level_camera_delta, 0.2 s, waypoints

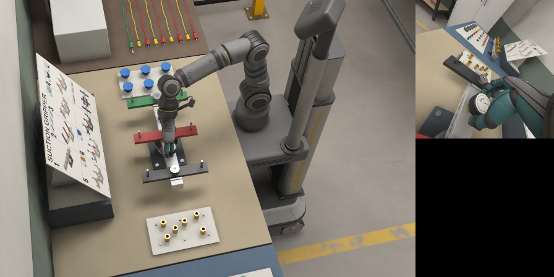R -56 1539 1025, -1 100 1, -6 1 -100, 48, tips 13 9 104, 20 70 105, 6 70 105. Base. Camera 2491, 4 82 57, 100 -5 0

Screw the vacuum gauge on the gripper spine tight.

R501500499499430499500t500500500i500500500m500500500
